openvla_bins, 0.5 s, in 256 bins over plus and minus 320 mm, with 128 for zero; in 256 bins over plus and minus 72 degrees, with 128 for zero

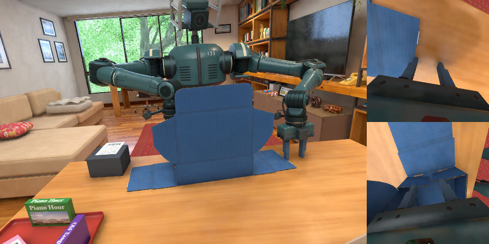R -23 100 698, 8 96 26, -13 -25 96, 57. L 405 122 760, 11 95 28, 99 -14 10, 49. Base. Camera 377, -7 -96 -29

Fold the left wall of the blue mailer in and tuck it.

128 128 128 128 128 128 136 123 116 124 126 123 143 115 128 128 128
